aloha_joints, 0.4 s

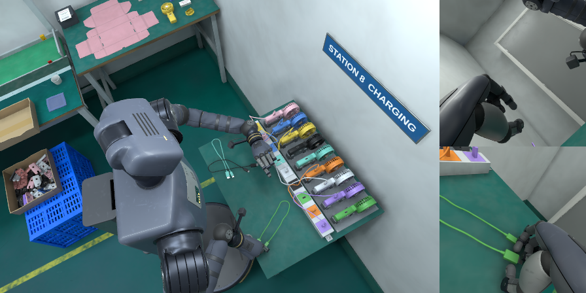R joints -19 26 -52 118 -39 -85 111, 265 -139 -3, 17 15 -97, 67 -74 0, 12, tips 17 28 106, 18 65 107, 6 43 74, -10 40 66, -22 38 60. L joints 2 37 -28 96 141 -62 -119, 381 69 183, 20 -88 -43, 13 45 -88, 8, tips 15 -30 124, 15 -63 125, 6 -44 74, -10 -40 66, -21 -39 60. Torso joints 814. Base. Camera 234 -307 1224, -1 47 -88, 96 -25 -14
[0.028, 0.637, -0.485, 1.676, 2.461, -1.089, -2.075, 0.09, 0.015, -0.030, 0.124, 0.015, -0.063, 0.125, 0.006, -0.044, 0.074, -0.010, -0.040, 0.066, -0.021, -0.039, 0.060, -0.340, 0.455, -0.899, 2.062, -0.685, -1.489, 1.940, 0.12, 0.017, 0.028, 0.106, 0.018, 0.065, 0.107, 0.006, 0.043, 0.074, -0.010, 0.040, 0.066, -0.022, 0.038, 0.060, 0.814, 0.000, 0.000, 0.000]

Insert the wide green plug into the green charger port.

[0.030, 0.637, -0.485, 1.675, 2.462, -1.089, -2.074, 0.08, 0.015, -0.030, 0.124, 0.014, -0.064, 0.125, 0.006, -0.044, 0.074, -0.010, -0.040, 0.066, -0.021, -0.039, 0.060, -0.338, 0.456, -0.896, 2.057, -0.676, -1.484, 1.939, 0.06, 0.017, 0.032, 0.106, 0.018, 0.062, 0.108, 0.006, 0.043, 0.074, -0.010, 0.041, 0.066, -0.021, 0.038, 0.060, 0.814, 0.000, 0.000, 0.000]
